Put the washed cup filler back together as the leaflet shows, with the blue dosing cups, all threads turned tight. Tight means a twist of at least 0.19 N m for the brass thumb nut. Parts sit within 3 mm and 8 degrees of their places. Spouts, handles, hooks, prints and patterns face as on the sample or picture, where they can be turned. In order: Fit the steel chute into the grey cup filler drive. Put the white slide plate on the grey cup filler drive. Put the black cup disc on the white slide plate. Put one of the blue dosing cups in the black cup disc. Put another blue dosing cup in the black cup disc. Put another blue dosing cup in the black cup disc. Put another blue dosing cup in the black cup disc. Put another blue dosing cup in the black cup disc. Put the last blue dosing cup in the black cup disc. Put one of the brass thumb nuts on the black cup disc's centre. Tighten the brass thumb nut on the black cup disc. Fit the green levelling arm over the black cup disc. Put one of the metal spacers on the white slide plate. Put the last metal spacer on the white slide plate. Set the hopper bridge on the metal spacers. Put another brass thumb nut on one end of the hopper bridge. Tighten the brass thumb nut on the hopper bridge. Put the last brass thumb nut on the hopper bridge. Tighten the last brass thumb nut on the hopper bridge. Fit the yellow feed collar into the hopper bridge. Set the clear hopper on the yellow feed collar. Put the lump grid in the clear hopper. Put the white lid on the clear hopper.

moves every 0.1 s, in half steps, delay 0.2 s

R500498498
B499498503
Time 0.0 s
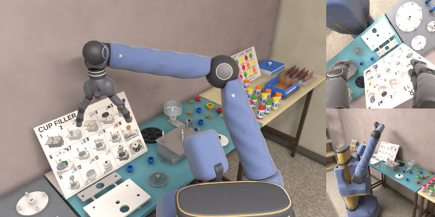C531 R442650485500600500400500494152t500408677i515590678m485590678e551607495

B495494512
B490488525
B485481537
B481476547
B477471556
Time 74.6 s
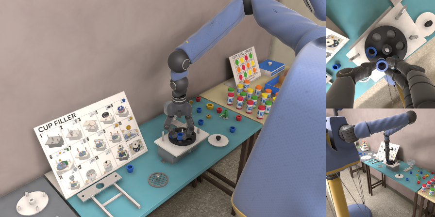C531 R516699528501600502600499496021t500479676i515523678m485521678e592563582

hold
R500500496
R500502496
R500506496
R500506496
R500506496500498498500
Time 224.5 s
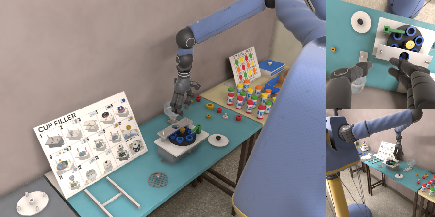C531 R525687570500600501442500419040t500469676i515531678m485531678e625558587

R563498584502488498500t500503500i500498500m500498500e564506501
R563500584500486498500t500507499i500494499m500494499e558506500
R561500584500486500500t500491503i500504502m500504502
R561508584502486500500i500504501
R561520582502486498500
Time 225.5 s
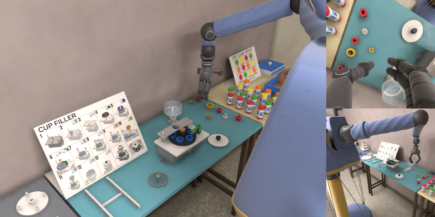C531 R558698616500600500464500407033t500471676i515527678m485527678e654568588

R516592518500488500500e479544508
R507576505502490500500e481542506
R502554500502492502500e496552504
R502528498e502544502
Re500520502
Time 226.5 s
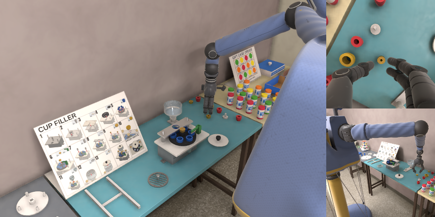C531 R563724623500600500476500403033t500471676i515527678m485527678e652582590

R500496498
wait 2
R500498496m500499500
R502512498t500501500i500499500
R504528498t500507498i500495499m500494499
R504534498500500498500t500502500i500499500m500498500
R500528498t500507498i500494498m500494498
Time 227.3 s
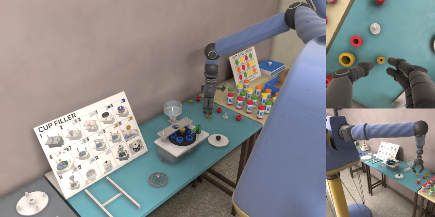C531 R563726623500600500476500403032t500472676i515527678m485526678e651584590

R500522496t500498501i500500501m500502500
R500516496i500501501m500502501
R500506498
R502500498
hold
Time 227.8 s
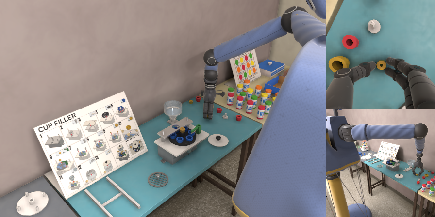C531 R563733623501600500476500403028t500474676i515525678m485524678e649587590

Rt500504500i500495500m500495500
hold
Rt500504500i500495500m500495500
Rt500504500i500495500m500495500
Rt500504500i500499500m500495500
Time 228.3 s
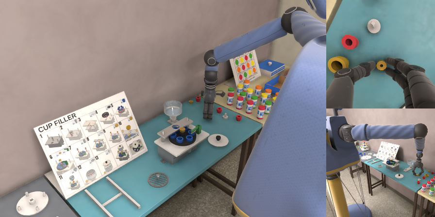C531 R564733623500600500476500403022t500477676i515521678m485521678e649587590

Rt500499500m500495500
Rt500503499i500496499m500498499
Rt500510496i500491497m500494497
Rt500517493i500487495m500490495
Rt500518493i500486495m500488496
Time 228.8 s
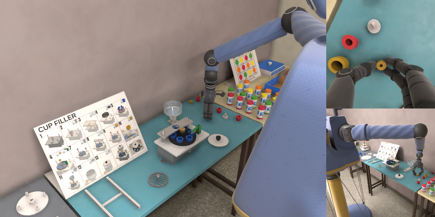C531 R564733623500600500476500403018t500478677i515520678m485518678e649588590

Rt500516494m500489496
hold
hold
R500476496500496500500
R500454496500492500500
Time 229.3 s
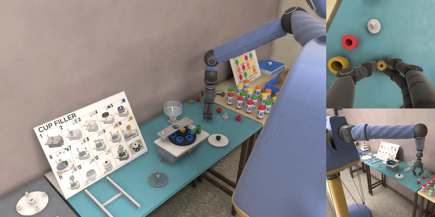C531 R564734623500600500476500403015t500480676i515519678m485517677e649588590

R495426494500482502500e526482497
R493408491500470500500e526478495
R490400483500466500500e516464496
R483398476500464498500
R474400467500464498500
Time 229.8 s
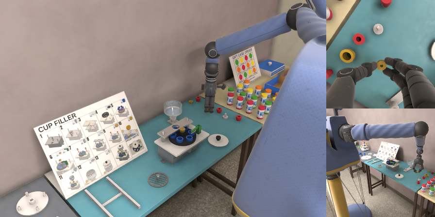C531 R563717622500600500493500400015t500480676i515519678m485517677e656581589

R467414455498464498500
R458420444498462500500e482462498
R453434433500462500500e468454497
R446450423500464498500e454456499
R441464420500464498500e450470501
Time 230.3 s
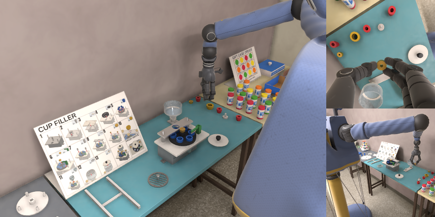C531 R555694611499600500528500404015t500480676i515519678m485517677e653567588

R439480416498464500500e444482502
R438490414498464500500e442488502
R438494414498464500500e440494502
R439496416500464500500e436494501
R439496416500464500500e434492499
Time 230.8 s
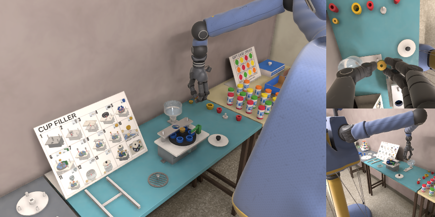C531 R539687588500600500559500419015t500480676i515519678m485517677e637561588

R438496414498464500500e427492496
R440496414498464500500
R438496412500464502500t500513495i500487495m500491496
R439496416500464502500t500510496i500489496m500493497
R441498416498464500500e422494486
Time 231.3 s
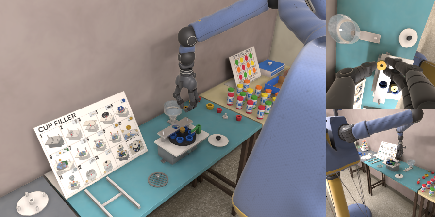C531 R522687566500600500583500444015t500480676i515519678m485517677e616558586

R440498414498464500500m500493498e420492482
R439498416500464500500t500511496m500492497e417498481
R441500418500466500500t500512496e419502478
R446504423500468500500i500488496m500491497e425502478
R460506444498476502500t500513495e446506482
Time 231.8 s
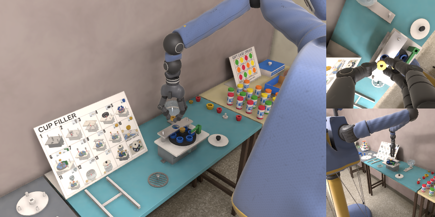C531 R505687543500600500597500476015t500480676i515519678m485517677e592556581

R474506463498484502500
R490504481t500515494i500486495m500490496
R499500492500498500500
hold
R500496498
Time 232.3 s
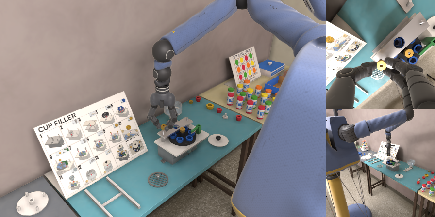C531 R497689532499600500600500492015t500480676i515519678m485517677e583556578

R498498498
R496500498
R496504498
R496506498
R498508498
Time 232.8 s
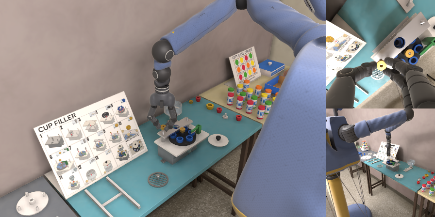C531 R497690532500600500600500492015t500480676i515519678m485517677e583557578

R500508498
R500508496
R500508496
R500508498
R500496498
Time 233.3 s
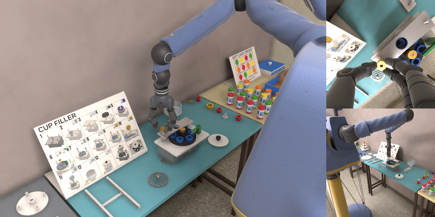C531 R496693532500600500600500492015t500480676i515519678m485517677e582559578

hold
hold
hold
hold
hold
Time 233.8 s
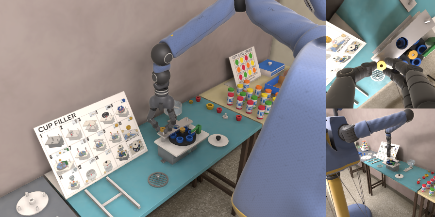C531 R496693532500600500600500492015t500480676i515519678m485516677e582559578

hold
R502500496
hold
R502504496
R500506496
R500508498
R500508498
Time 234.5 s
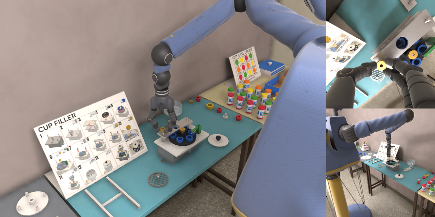C531 R496694532500600500600500492015t500480676i515519678m485516677e582560578

R500508498
R500506498i500487495m500491497
R500496498i500486495m500490497
Rt500515494
hold
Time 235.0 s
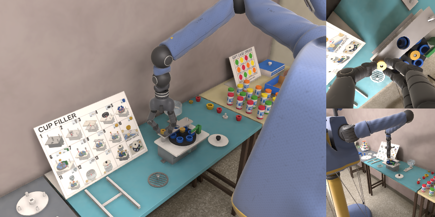C531 R496696532500600500600500492015t500480676i515518678m485517677e582561578

hold
hold
R500498498
R500498498500512500500t500514495i500488496m500491497
R500498500500548500500t500513495m500492497
R500498500500580500500t500512495i500489496
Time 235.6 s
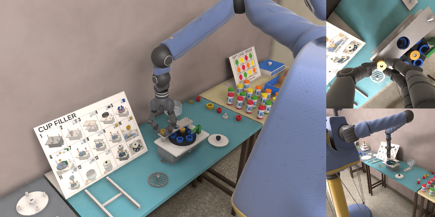C531 R496696532500600500599500489015t500480676i515518678m485517677e582561578

R500498500500594500500t500511496m500493498e507526507
R502498500502594500500i500490496
R502498500502594500500t500510496
R502498500500594500500e507528505
R502500500500596500500
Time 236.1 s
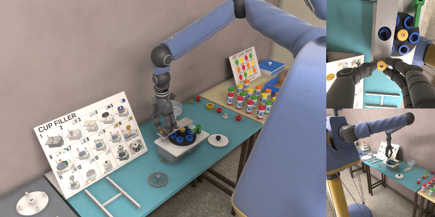C531 R496695533500600500558500419015t500480676i515519678m485517678e584568580

R502498500502596500500
R502498498502594500500e509524507
R504500498500594500500
R504498498500596500500
R504498498502594498500e502524504
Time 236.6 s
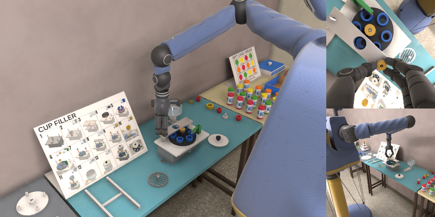C531 R497696533499600499471499404015t500480676i515519678m485517678e587575582

R504500498502594498500t500509497i500490497e500520502
R502500496502596500500
R504498496500594500500e511522505
R504500496500594500500
R504500496502596500500
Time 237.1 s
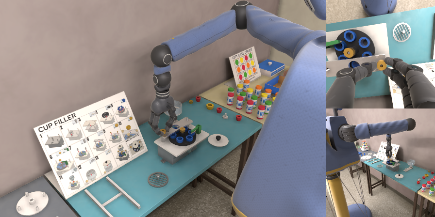C531 R497696533500600500407499463015t500480676i515519678m485517678e588580583

R502500496502596498500t500508497i500491497m500494498e502520504
R502500496500596498500t500503499i500496499m500498499
R501500494500594500500t500499500i500501500m500501500
R502500496502572500500t500498500i500502500m500502500e502514502
R502500496502534500500t500497500i500503500m500503500
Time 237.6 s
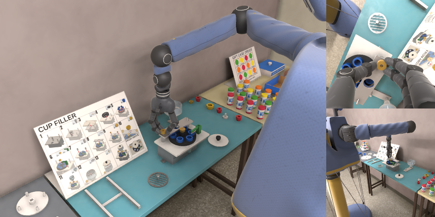C531 R498696532500600499414500551017t500479676i515520678m485518678e589586584

Rt500496500i500504500m500504500
Rt500495500i500505500m500507500
Ri500505500m500506500
Ri500503500
Rt500499500i500501500
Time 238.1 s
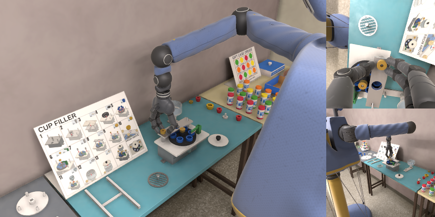C531 R498696532500600500422500563029t500473676i515526678m485524678e589586584

R500498496
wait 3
R502498496500460500500
R502498498500420500500
R500498500500406500500e500482500
R500498500500406500500
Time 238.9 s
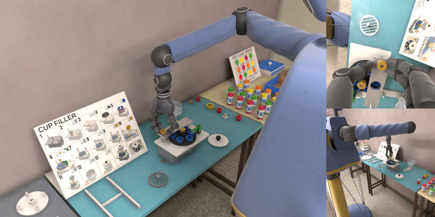C531 R498696532500600500411500545031t500473676i515527678m485526678e588585584

R500496500500406500500
R500498498500406498500e500486500
R500496498500408500500
R500498498500408500500e496482496
R498496500500406500500
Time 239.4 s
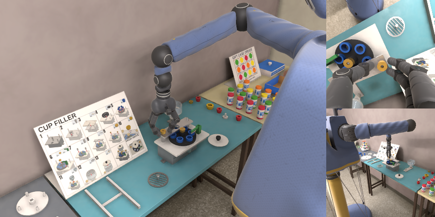C531 R498696533500600500409500458031t500473676i515527678m485526678e588580583

R498498498500404500500
R498498498500406500500e493482495
R498496498500406500500
R498496498500408500500
R500498498500406500500e493480495
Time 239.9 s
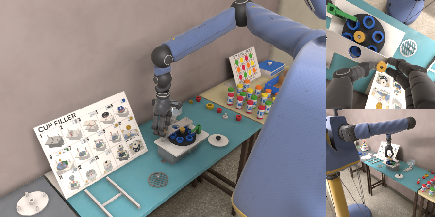C531 R497696533500600500476500403031t500473676i515527678m485526678e586574582

R498498496500406500500
R497496494500406500500
R498496496500406500500e491480493
R500496498500406500500
R500498496500406500500e495478494
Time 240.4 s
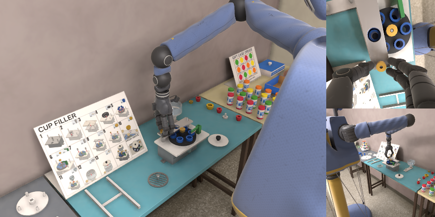C531 R497696533500600500561500421031t500473676i515527678m485526678e584567580

R499498494500406500500
R499496494500406500500
R500498496500406500500e493476493
R500498496500402500500
R500496496500400500500
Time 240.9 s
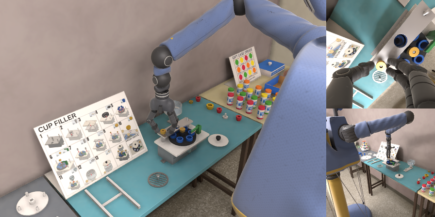C531 R497696532500600500600500498031t500473676i515527678m485526678e581561578

R502496496500402500500e493476491
R502496496500402500500
R501496494498402500500t500501500i500498500m500499500
R504498496500400500500t500504500i500495500m500496500e493472489
R502498498500402500500
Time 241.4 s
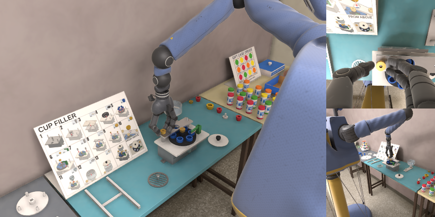C531 R497696532500600500560500580031t500473676i515527678m485526678e579553575

R502496498500402500500t500504500i500495500m500496500
R502496498500402500500t500504500i500495500m500496500
R502498498500416500500t500504500i500495500m500496500e489478487
R502498498500456500500t500504500i500495500m500496500
Rt500499500i500500499m500496500
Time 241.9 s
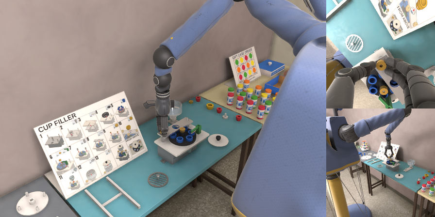C531 R498696532500600500472500596020t500478676i515520678m485521678e576545571

Ri500501500m500496501
Rm500499500
Rt500507498i500494498m500497498
R500498496500504500500t500515495i500488496m500492496
R500498496500534500500t500517493i500486495m500489495
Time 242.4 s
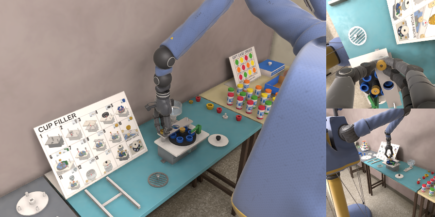C531 R498696532500600500461500592019t500477676i515520678m485517678e576544571

R498496496500572500500t500514495m500491497
R498496498500592500500t500512495i500489496
R498496498500598500500m500492497e509530513
R498496498502598500500t500512496i500490497m500494498
R498496498502598500500i500491497
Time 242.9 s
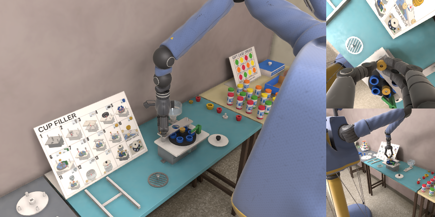C531 R497696532500600499515501599014t500480676i515518678m485515677e578551574

R498498500500598500500t500511496e509532513
R498498500500598500500
R500498500502598500500
R500498500502598500500
R500498502500598500500e509528509
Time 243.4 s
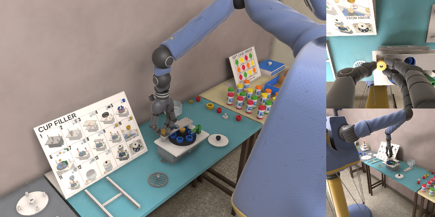C531 R497696532500600500588501547014t500480676i515518678m485515677e581559577

R502498502500596500500
R502498502502596500500
R502498502502598498500e505528508
R504498502500598498500
R504498502500598500500
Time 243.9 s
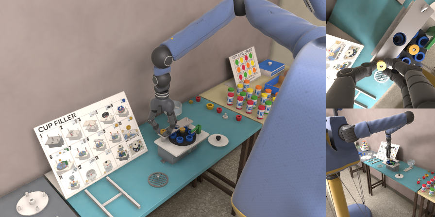C531 R496696532500600500591500457014t500480676i515517678m485515677e583566580

R504498502502596500500e509524507
R506498499502596500500
R506498499502596498500
R506498499500594498500e507526505
R506498497500594500500
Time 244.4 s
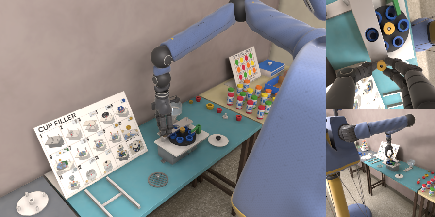C531 R497696533499600500520500402014t500480676i515518678m485516677e585573582

R508498495502594500500e511522507
R508498495502592500500e502520502
R506498495500592498500e504522504
R506498495500594498500
R505498493500594500500
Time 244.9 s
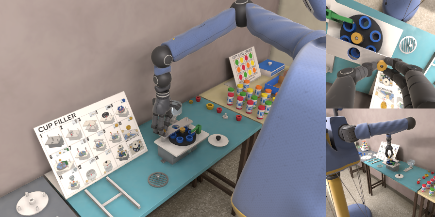C531 R497696533499600500437500423014t500481676i515518678m485516678e587578583

R503498494502594500500e502522502
R503498494502592500500
R503498492500592500500t500509497m500493498e504520502
R501498494500594500500t500504499i500496499m500497499e504518502
R501498494500594498500t500499500i500501500m500501500
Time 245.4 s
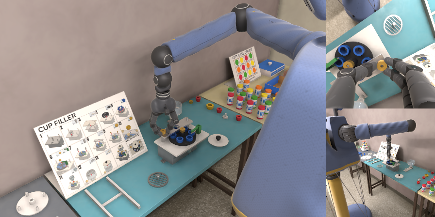C531 R498696533499600500400499501014t500481676i515519678m485516678e589583584

R501496494500574498500t500498500i500502500m500502500
R500498496500536500500t500497500i500502500m500503500
R500498496500510500500t500496500i500503500m500503500
Rt500494500i500506500m500508500
Rt500495500i500507500
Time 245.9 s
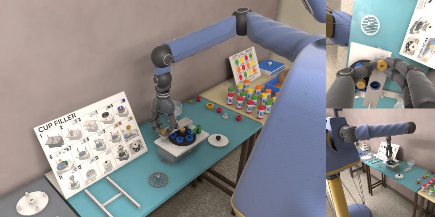C531 R498696532500600499419500559019t500478676i515521678m485519678e589587584

Ri500504500
Rt500498500m500502500
hold
R496498498e498488500
R496498498500480500500e494462497
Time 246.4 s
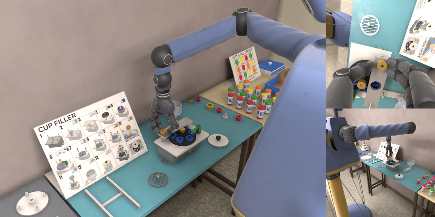C531 R498696532500600499419500559032t500473676i515527678m485526678e589587584

R498496498500446500500i500499500
R502496498500422500500i500499500e500476498
R500496500500412500500
R500498500500408500500e496482496
R500498500500408500500
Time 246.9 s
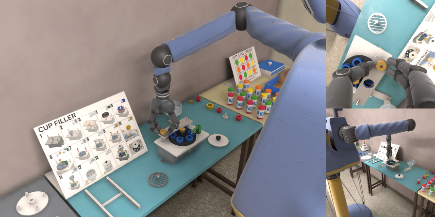C531 R498696532500600500402500518032t500472676i515526678m485526678e587578582

R500496498500406500500e502482500
R500498498500406500500
R498496498500406500500e493480495
R498498498500406500500
R498498498498408500500e498478496
